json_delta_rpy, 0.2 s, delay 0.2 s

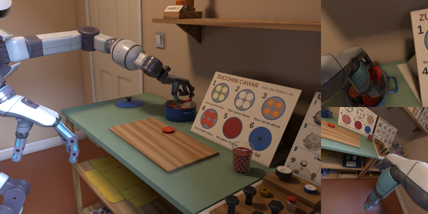R 490 -490 186, 0 0 -100, 100 0 0, 119, tips 21 -14 152, 30 130 154, 6 130 155. L 984 222 97, 33 -24 -91, -76 -64 -11, 31, tips 23 -22 137, 24 -94 139, 9 -54 84. Base. Camera 731 -1199 543, 8 95 -32, 100 -9 0

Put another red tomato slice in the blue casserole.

{"left": {"position": {"x": 1.1, "y": -0.8, "z": -17.4}, "grip": 0.24}}
